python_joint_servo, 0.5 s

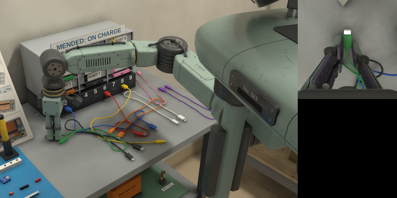R joints -4 97 -89 88 95 -87 21, 605 442 23, 2 8 -100, 95 -32 0, 16. Torso joints 617. Base. Camera -392 490 737, 80 -29 -52, -33 -94 2
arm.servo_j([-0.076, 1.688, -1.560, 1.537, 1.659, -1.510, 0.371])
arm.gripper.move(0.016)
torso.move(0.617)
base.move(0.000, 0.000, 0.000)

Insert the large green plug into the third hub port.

arm.servo_j([0.084, 1.764, -1.495, 1.668, 1.699, -1.530, 0.654])
arm.gripper.move(0.000)
